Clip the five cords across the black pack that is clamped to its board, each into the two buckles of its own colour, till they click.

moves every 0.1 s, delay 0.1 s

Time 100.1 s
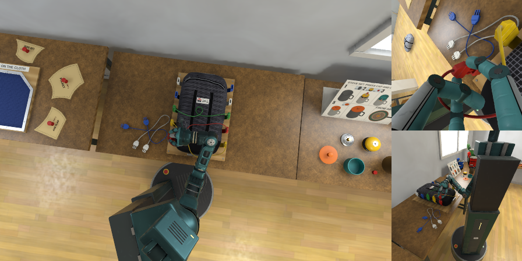C584 R457832280424565508565576495036t500530606i522513657m479512657e491833217

R500509500
R500508500
R500508500
R500509500
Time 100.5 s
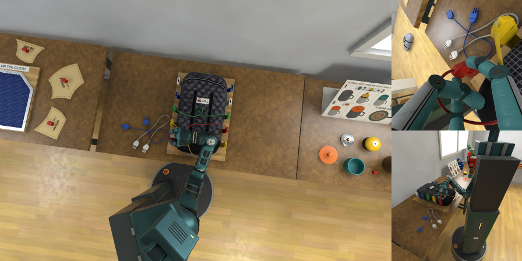C584 R457836280424565508564576495036t500529606i522513657m479512657e490834215

R500509500
R500510500
R499511500
R498511501
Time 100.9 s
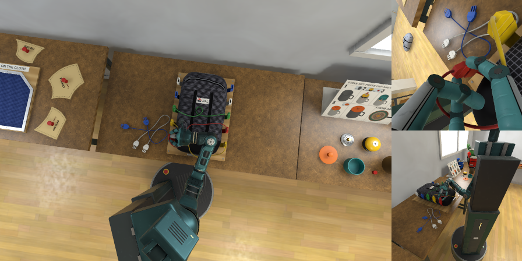C584 R457839280424564509564577495036t500530606i522513657m480512657e490834215

R498511501
R498509501
R498509501
R499508501
